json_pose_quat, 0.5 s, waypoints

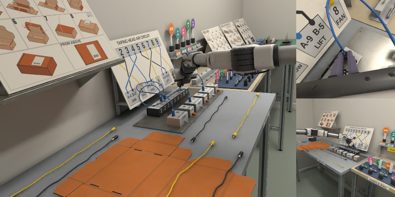R 991 -332 73, 50 -52 -69, -71 -70 2, 11. Base. Camera 405 953 458, 50 -81 -30, -86 -50 -9
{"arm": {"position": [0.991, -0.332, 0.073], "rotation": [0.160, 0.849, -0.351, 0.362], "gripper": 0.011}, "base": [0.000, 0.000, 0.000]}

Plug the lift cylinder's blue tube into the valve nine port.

{"arm": {"position": [0.991, -0.331, 0.055], "rotation": [0.158, 0.850, -0.351, 0.359], "gripper": 0.000}}
